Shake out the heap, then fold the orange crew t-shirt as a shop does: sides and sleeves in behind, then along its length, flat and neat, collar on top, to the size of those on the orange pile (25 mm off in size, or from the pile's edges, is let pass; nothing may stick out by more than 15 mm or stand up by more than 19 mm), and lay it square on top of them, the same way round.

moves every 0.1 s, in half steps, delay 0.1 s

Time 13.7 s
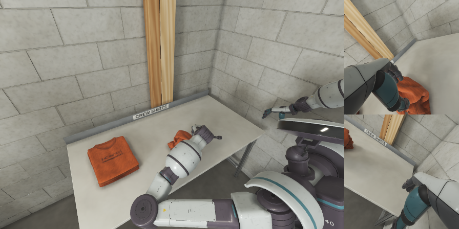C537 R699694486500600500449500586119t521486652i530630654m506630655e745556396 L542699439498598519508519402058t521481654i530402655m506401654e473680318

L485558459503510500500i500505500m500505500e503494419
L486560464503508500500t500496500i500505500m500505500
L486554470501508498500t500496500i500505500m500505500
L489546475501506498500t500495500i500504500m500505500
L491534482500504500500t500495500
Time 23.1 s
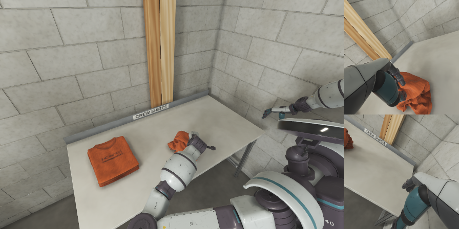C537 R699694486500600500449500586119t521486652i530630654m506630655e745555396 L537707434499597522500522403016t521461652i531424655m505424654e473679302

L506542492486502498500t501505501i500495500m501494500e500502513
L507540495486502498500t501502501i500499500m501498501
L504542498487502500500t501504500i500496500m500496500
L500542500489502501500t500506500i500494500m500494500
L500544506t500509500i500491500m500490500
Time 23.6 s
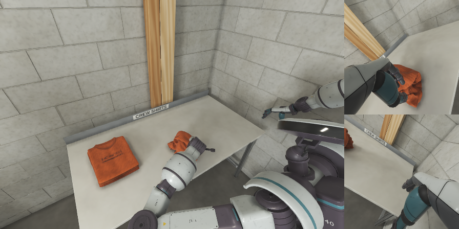C537 R699694486501600500449500586119t521486652i530630654m506630655e745555396 L539719431500600510499510400026t521465653i530419655m506419655e473682305

L499544510t500508500i500492500m500492500
L501544514
L501542517
L500542518
L500540518
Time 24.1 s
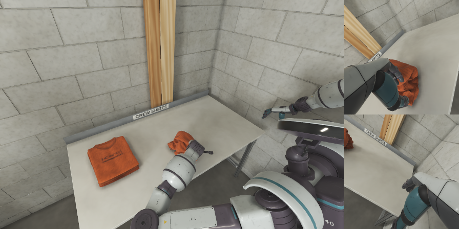C537 R699694486500600500449500586119t521486652i530630654m506630655e745555396 L539730434500600507498507400046t521475653i530409655m506409654e475687308

L501536514
L500532513e504510508
L500528513
L501526511
L501524508
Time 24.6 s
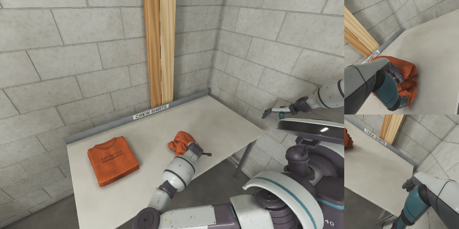C537 R699694486501600500449500586119t521486652i530630654m506630655e745555396 L539739438500600507498507400046t521475653i530409655m506409654e476691310

L499520507
L499516504
L499512504i499500499
L499510502m500498501
hold
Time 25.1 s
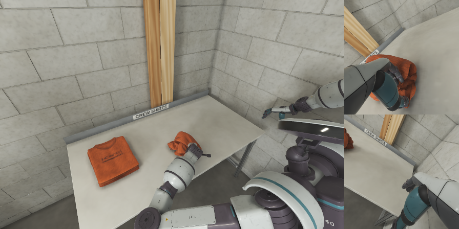C537 R699694486500600500449500586119t521486652i530630654m506630655e745555396 L539743439500600508498508400045t521475653i530410654m506410654e477694311

hold
Li500499501m500497502
Li500498501
Lt500498500i500499501m500499501
Lt500499500
Lt501493499i500504499m500501500
Lt501488498i500508499m500503500
Lt501484497i500510498m500505499
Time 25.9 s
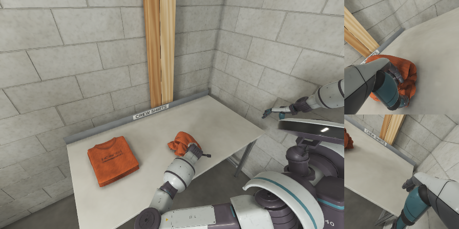C537 R699694486500600500449500586119t521486652i530630654m506630655e745555396 L539743439499600508498508400039t522471653i529412654m506411654e477694311

Lt501480495i500513497m500507498
Lt501484496i500512497m500508499
Lt501488497i500509498m500507500
Lt500493498i500506499m500506500
Lt500494498i500505499m500505499
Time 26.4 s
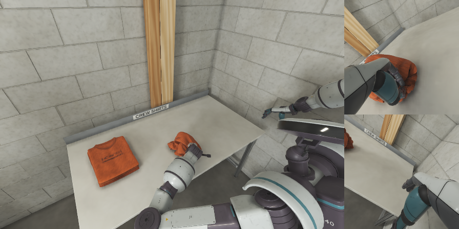C537 R699694486500600500449500586119t521486652i530630654m506630655e745555396 L539744439500600508498508400003t523448648i529428651m506421652e477694311

Lt500494498i500506499m500505499
Lt501493499i500507499m500505500
Lt501493498
Lt501491498i500509498m500504500
Lt501490497i500510497m501504500
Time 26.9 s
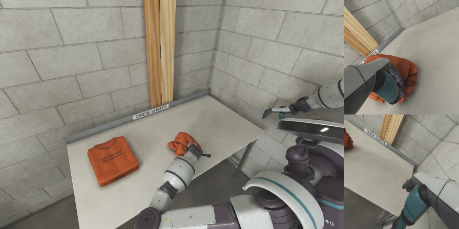C537 R699694486500600500449500586119t521486652i530630654m506630655e745555396 L539744439500600508498508400000t523447649i529429652m506428652e477694311

Lt501489496i500511496m501504499
Lt501489496i500512496m500504499
hold
Lt501488496
Li499513496m500503500
hold
Lt501487495i499514495m500503499
Lt501486495i500514495m500504499
hold
Lt502485494
Li499515495m501504499
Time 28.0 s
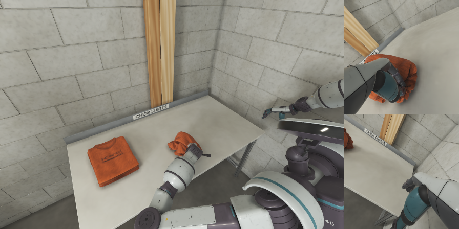C537 R699694486500600500449500586119t521486652i530630654m506630655e745555396 L539744439500600507498507400000t522447650i530430654m506433653e477694311

hold
Lt502484494i499515494
Lm500505498
Lt502483493
Li500515494
L498500499
L500492494
L499482492
L499472489
L500464487498500499500i498515494
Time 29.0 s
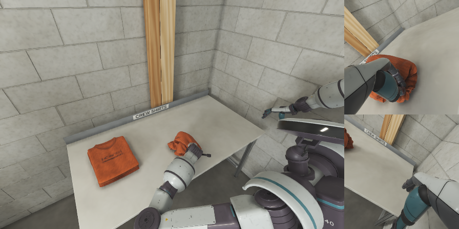C537 R699694486500600500449500586119t521486652i530630654m506630655e745555396 L539742438500600507498507400000t522447651i531431654m506434653e477693311

L502458488
L499452492
L498448493t502483493
L497444495503498500500e490472494
L495440496510496501500e490472487
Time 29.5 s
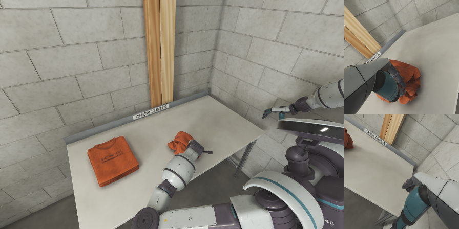C537 R699694486500600500449500586119t521486652i530630654m506630655e745555396 L539731436500600507498507400000t522447651i530431654m506434653e475688310

L496434499516496500500
L496432499517496501500
L493426502517496501500
L492424504516496500500
L493422505517496499500
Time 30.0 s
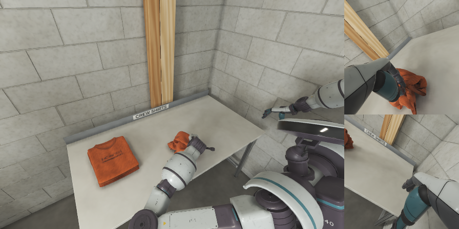C537 R699694486500600500449500586119t521486652i530630654m506630655e744556396 L537713436499598520502520402000t522446651i530431654m506434653e474682306

L492422506518496500500e496474489
L491420508517494501500
L492420506517494501500
L494422508517496501500
L494424510517498501500
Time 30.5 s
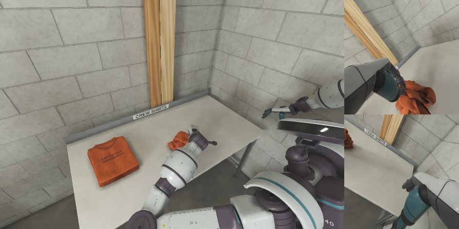C537 R699694486500600500449500586119t521486652i530630654m506630655e745555396 L535692438498594534506534406000t522446651i530431654m506434653e472677304

L494424513517498501500e498482509
L494422516517496501500e495480512
L496420517517496501500
L496422520516498503500
L495422522516498503500
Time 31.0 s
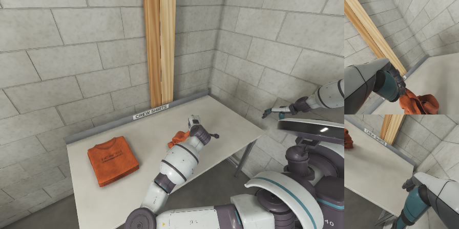C537 R699694486501600500449500586119t521486652i530630654m506630655e744555396 L534671443496588548508548413000t522446651i530431654m506434653e471672306

L495418525517498501500
L498422524517498501500
L498428524514496502500e497484534
L498440521512496502500
L499452517512498502500
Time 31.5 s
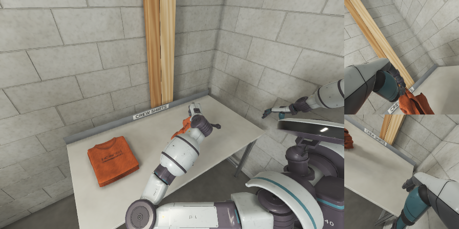C537 R699694486501600500449500586119t521486652i530630654m506630655e744555396 L533651449494580559509560420000t522446651i530431654m506434653e471669314

L499470510
L499486504
hold
L500500500
hold
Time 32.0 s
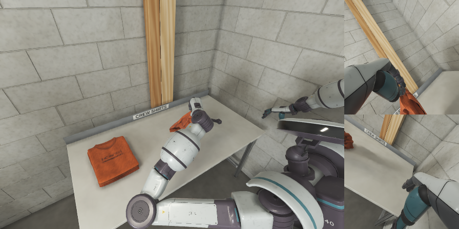C537 R699694486501600500449500586119t521486652i530630654m506630655e745555396 L533644452493577563509563423000t522446651i530432654m506434653e471668318

hold
hold
hold
hold
hold
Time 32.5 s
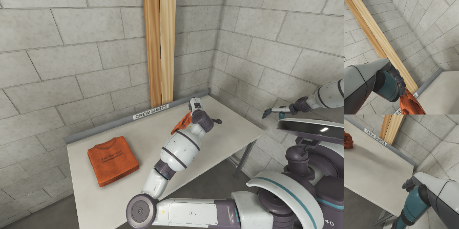C537 R699694486500600500449500586119t521486652i530630654m506630655e745555396 L533644452493577563509564423000t522446651i530432654m506434653e471668318

hold
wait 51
R488494498500498503500t500501500i500499500m500499500 L499484504504500501500
R476486498500498506500m500498500 L498466509507500501500
R464480496502498507500t500504501i500497501m500497500 L498446512510500501500
R457476495501496508500t500502501m500497500 L497436513512500502500
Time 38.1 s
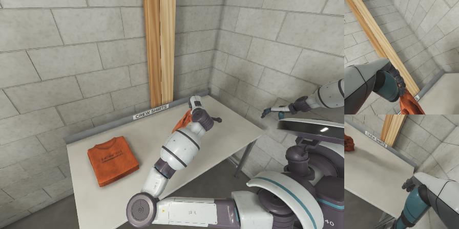C537 R696693486498600501448499585119t521488652i530628654m506629654e745555396 L532639454492575566509566425000t522447651i529432654m506434653e471668319

R451472495501496511500 L497430513513500503500e501482527
R446470496502494513500t500502500i500498500 L497424516514500502500e499478526
R447470494502494513500t500503501i500499500 L497420516514500502500
R449470496502496513500t500507501i500498500m500498500 L499418517516500503500
R449470496501496514500t500502500i500498500m500497500 L497420516516500503500
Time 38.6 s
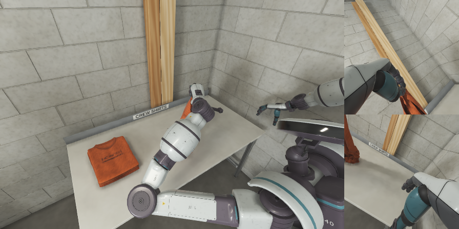C537 R682685485489599502444492583113t521492653i530625655m506626654e746556393 L532619458491567574508574434000t522447651i529432654m506434653e471663326

R449472496501494514500t500502500m500499500 L497422516516500503500
R450470497502494513500t500508501i500494501m500497500 L498420514516500500500e502478528
R451470495502496513500t500502500i500498500m500497500 L498420514516500500500
R451470495501496514500t500499500m500499500 L498420512516500503500
R453472497501494514500t500501500i500499500m500498500 L498420512516500503500
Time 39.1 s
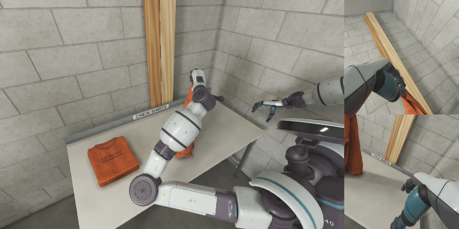C537 R668677484478598503443484580102t522499654i530620655m506622654e750558392 L531598462491556582507583444000t522447651i529432654m506434653e472658335

R454474498501494514500t500498499i500501499 L500420513516500503500
R454472498501496514500t500502499i500497499m500495500 L500420513514500502500e507474532
R456472497500498516500t500499500i500501500m500499500 L501420511513500503500e508466531
R459472496497500516500t500507501i500495501m500496500 L499418510512500502500e508466531
R459472496497500516500t500501500i500497500m500498500 L499418510513500500500e510472535
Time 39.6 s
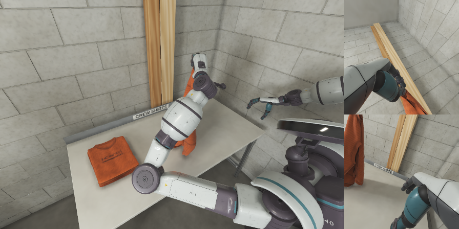C537 R655670484466594503442477578100t522498654i530619655m506619654e755563394 L531577466490546588505589454000t522447651i529432654m506434653e474651344

R457474498497498516500t500502499i500496499m500495500 L499420510513500500500e511470533
R457474498497498516500t500497499i500502499m500499500 L501420511513500503500e511468530
R460474500497498516500t500505500i500497500m500497500 L501418511513500503500
R462474499497500516500t500502500i500497500 L499420510512500502500
R460472498497500516500t500502500m500499500 L501418508513500500500
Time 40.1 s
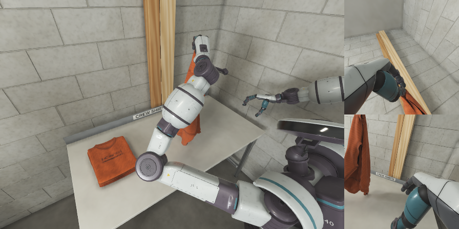C537 R644663484454589500445472578091t522502653i530614654m506614654e759568398 L531555469489537592504593463000t522447651i529432654m506434653e477642352

R460472498497498516500t500507501i500494501m500497500 L501420508513498500500e515466531
R462474499497498516500t500503500i500498500 L501420508512498502500e515464526
R463476500497500516500i500497500m500499500 L502418507513500503500e516462524
R464476499497500516500t500504500i500496500m500498500 L502420507513500503500
R467476498498498514500t499500500i500499500m500498500 L502424507512500502500
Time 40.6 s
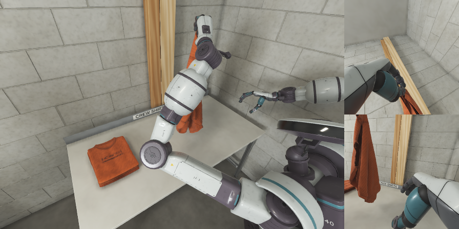C537 R633656484443582497448467579083t522507653i530608654m506611654e764575405 L531534472489528595503596473000t522447651i529432654m506434653e482632360

R470478498498498514500t500502500i500498500 L502432507510500501500
R477484499498500512500t500499500i500502500m500498500 L502446504510500501500
R483488499498500509500 L500460503
R491492498 L500478500
L498492499503500500500
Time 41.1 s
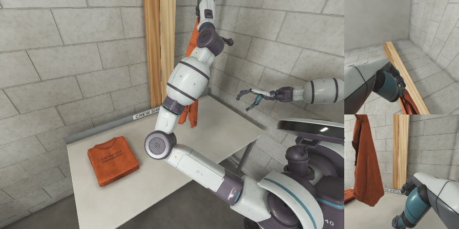C537 R626651484435576495451463579080t522508654i530608655m506609654e767583411 L531519473489521597502598479000t522447651i529432654m506434653e486625366

hold
hold
hold
hold
R500500500
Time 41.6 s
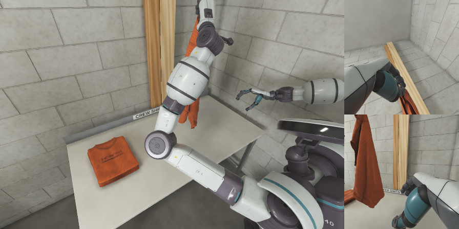C537 R626651483435576495451463579080t522508654i530608655m506608654e768584411 L531519473489520597503598480000t522447651i529432654m506434653e487624366

hold
hold
hold
hold
hold
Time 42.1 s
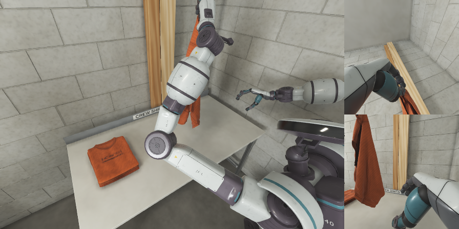C537 R626651483435576495451463579080t522508654i530608655m506608654e768584411 L531519473489520597503598480000t522447651i529432654m506434653e487625366

hold
hold
hold
hold
hold
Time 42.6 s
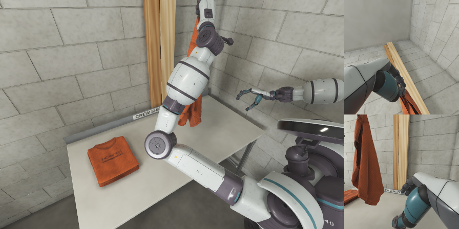C537 R626651483435576495451463579080t522508654i530608655m506608654e768584411 L531519473489520597503598480000t522447651i529432654m506434653e487625366

hold
hold
hold
hold
R498498499t500498500
R490482494500498500500t500499500 L500506500
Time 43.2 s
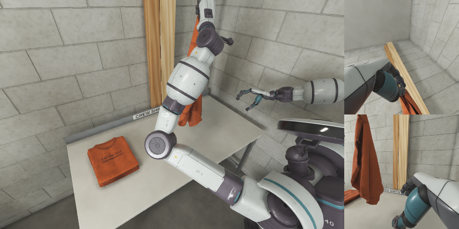C537 R626651483435576495451463579080t522508654i530608655m506608654e768584411 L531519473489520597503598480000t522447651i529432654m506434653e487625366

R479464488500494500500t500504500i500497500m500498500 L500512500
R467446480498492499500t500499500i500499500m500499500 L498518499e494510492
R460434476497490497500t500502500i500496500m500496500e451432474 L497522497
R455422472498488496500t500503500e445428469 L497524497
R455420472497486497500t500503500i500496500m500495500e442430466 L498524499
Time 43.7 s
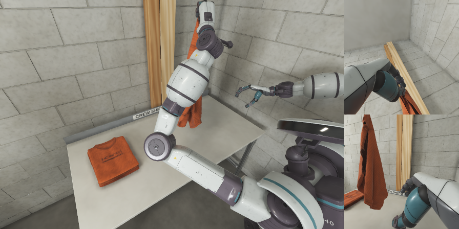C537 R620640480436576491447464577078t521508654i530606655m506607654e760573407 L531522473489520597503598480000t522447651i529432654m506434653e486627365

R454420474498486499500t500503500i500497500e439434467 L500526500
R455426475498486499500t500503500i500496500m500496500e444444471 L502526501
R457434477496488499500e453458481 L502522501
R458442478496488499500t500503500i500497500m500497500e465476494 L500520500
R462452480501486498500t500503500e476488506 L502518501
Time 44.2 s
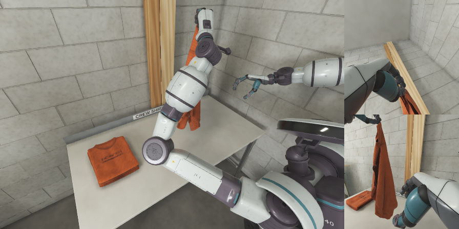C537 R608621473440578482437467570067t522513654i530600655m506600655e744556399 L531529473489520597503598480000t522447651i529432654m506434653e484632364

R465462483506486500500t500504500i500498500m500498500e486496514 L502516501
R467468483517484501500t500504500i500498500e497504519 L502514501
R467472480527484502500i500497500m500498500e504512520 L500514500
R467472480533484502500t500508499i500494499m500496499 L500512500
R467474480533484502500t500502500i500499500m500498500 L501510498
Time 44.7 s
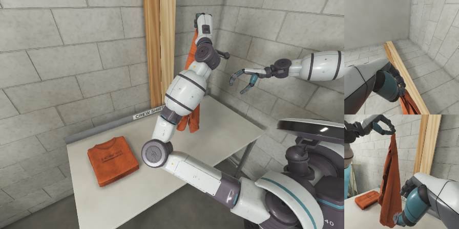C537 R598611468444581483428461557059t522518654i530597655m506597655e741555402 L531533473489520597503598480000t522447651i529432654m506434653e483635363

R467476480533482502500t500502500i500499500m500499500 L501510498
R467478483533482502500t500499500i500501500m500501500 L500512500
R467478483533482502500m499500500 L499512502
R467478483533482502500i500499500m500499500 L499512502
R469480484533484502500i500499500 L500512500
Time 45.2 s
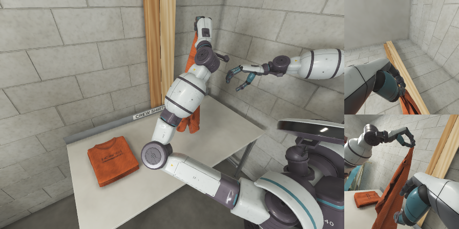C537 R590604464445584499420448531053t522521653i529595654m506596654e740557407 L531536473489520597502598480000t522447651i529432654m506434653e482638363

R469480484534484503500t500501500m500499500 L500512500
R469482484533482502500t500503500 L501510498
R470482485533482502500t500506499i500497500m500499500 L500508500
R469484487534482500500t500501500i501500500m500500501 L500508500
R471486488534484500500t500503500i500498500m500498500 L500510500
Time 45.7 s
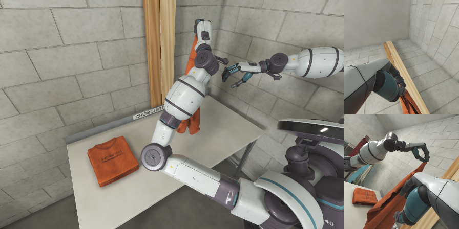C537 R581599461444581516418443502049t522524653i529593654m506594654e738558413 L531539473489520597502598480000t522447651i529432654m506434653e482640362

R471486488533484502500t500499500i500499500m500499500 L501510498
R472486487533482502500t500501500i500499500 L498508499
R474488491533482502500t500504500i500497500m500498500 L500508500
R474490491533482502500t500501500i500499500m500497500 L502508501
R475490492533482502500t500502500i500499500m500498500 L502508501
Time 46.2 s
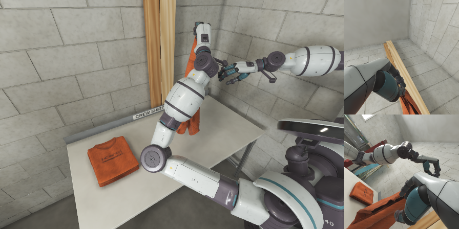C537 R573595459441574532419448472045t522526653i530591654m506593654e735560420 L531542473489520597502598480000t522447651i529432654m506434653e481642362

R474490494533484502500t499499500 L500506500
R475490495533484502500t500501500 L498506499
R475494495534482500500t500505500i500497500m500498500 L500504497
R477496496534482500500t500499500i500501500m499500500 L501504498
R479496498533482502500t500502500i500498500m500498500 L502504501
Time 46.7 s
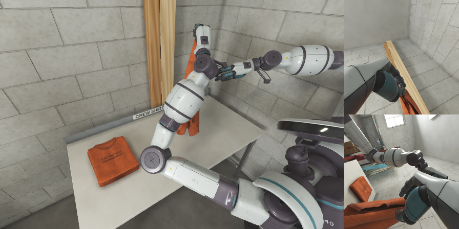C537 R566593458435563543426461446041t522529653i530589654m506590654e731562427 L531543473489520597502598480000t522447651i529432654m506434653e481644361

R480496499531482500500t500498500i500499500e487520537 L502506501
R482496500531484500500t499500500i500499500e486518535
R480498502534484500500t500501500e486518532 L500502500
R483500501534482500500t500505500i500498500m500499500e485518530 L498502499
R485500503531484500500t500501500m500498500
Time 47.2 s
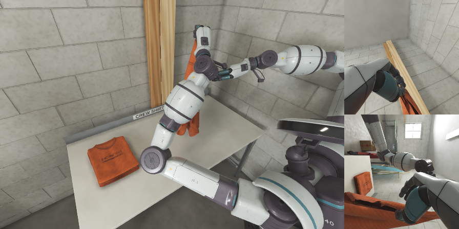C537 R560591458429549550435481426039t521529653i530588654m506588654e727566436 L531544473489520597502598480000t522447651i529432654m506434653e481644361

R488498505526486501500t500502500 L500500500
R490500505521488500500t500498500
R493502505516492500500
R497502500510496501500
hold
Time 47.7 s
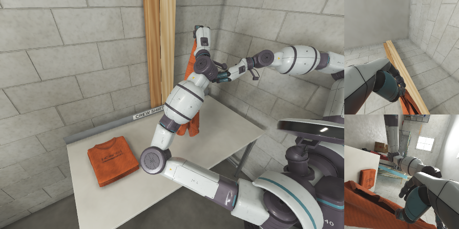C537 R557591459423538551445499417036t521530653i530586654m506586654e724570441 L531545473489520597502598480000t522447651i529432654m506434653e481645361

hold
hold
R500500500
hold
hold
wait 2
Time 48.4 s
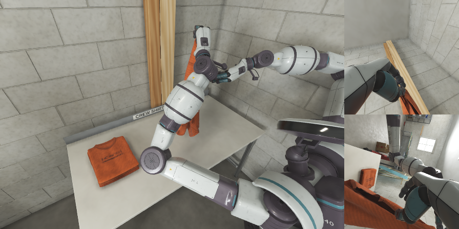C537 R557591459422537551445501416036t521530653i530586654m506586654e724570441 L531545473489520597502598480000t522447651i529432654m506434653e481645361

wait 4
R492504504
R485506508
R477510512
R471512515t500501500
R467516517t500503500i500499500m500499500
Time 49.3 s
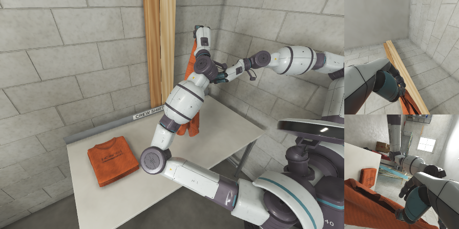C537 R554592461423537551445501416036t521530653i530586654m506586654e722570443 L531545473489520597502598480000t522447651i529432654m506434653e481645361

R466516518t500501500i500500501
R466516518499500502500
R466516518
R465518517i500499499
R466516516
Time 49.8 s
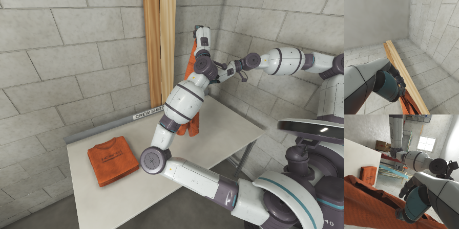C537 R545597466422537551445500416034t521531653i530586655m506585654e713571448 L531545473489520597502598480000t522447651i529432654m506434653e481645361

R469514515
R473514514
R478510513500500500500
R484508510
R490504505
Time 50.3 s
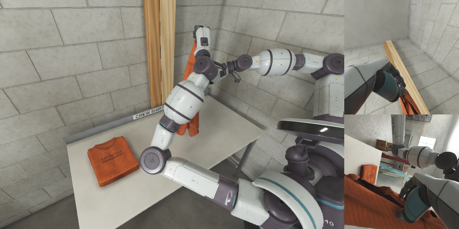C537 R537600470422538551445500416034t521531653i530585654m506585654e705572452 L531545473489520597503598480000t522447651i529432654m506433653e481645361

hold
hold
hold
hold
hold
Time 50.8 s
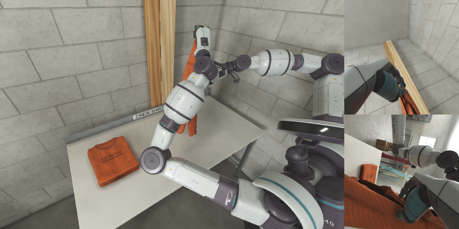C537 R537601470422537551445500416034t521531653i530585654m506585654e704573453 L531545473489520597502598480000t522447651i529432654m506433653e481645361

hold
hold
Rt500501500m500499500
Rt500504500i500497500m500496500
hold
